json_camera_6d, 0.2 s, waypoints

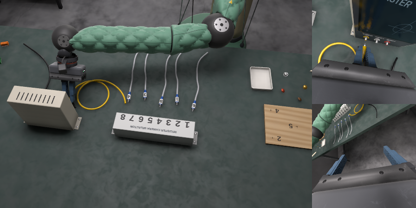R -188 -660 1209, 6 99 12, -93 1 36, 110. L -304 -20 1030, -7 91 40, -99 -12 10, 11. Camera 901, -3 -52 -86
{"right": {"position": [-0.188, -0.660, 1.209], "rotation": [-0.361, 0.127, -0.924, -0.931, 0.009, 0.365], "gripper": 0.110}, "left": {"position": [-0.304, -0.020, 1.030], "rotation": [-0.136, 0.387, -0.912, -0.988, -0.116, 0.098], "gripper": 0.011}}

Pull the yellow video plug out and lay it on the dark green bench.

{"right": {"position": [-0.188, -0.660, 1.209], "rotation": [-0.360, 0.126, -0.924, -0.931, 0.010, 0.365], "gripper": 0.110}, "left": {"position": [-0.312, -0.021, 1.032], "rotation": [-0.192, 0.380, -0.905, -0.976, -0.175, 0.133], "gripper": 0.000}}
